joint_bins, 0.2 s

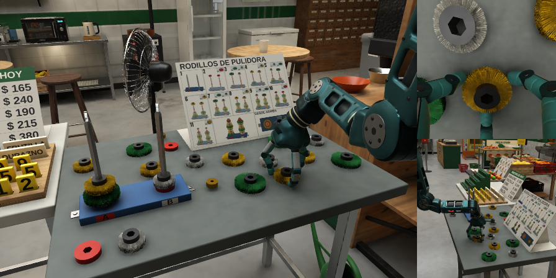R joints 39 4 88 36 -74 114, 398 -176 16, 0 0 -100, -92 -38 0, 65, tips 0 -40 153, 36 21 153, -36 21 153. Torso joints 835. Base. Camera 20 446 452, 68 -60 -42, -67 -74 -2

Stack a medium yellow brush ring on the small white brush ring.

128 127 141 126 118 135 85 128 128 126 125 126 126 131 126 126 128 128 128 128
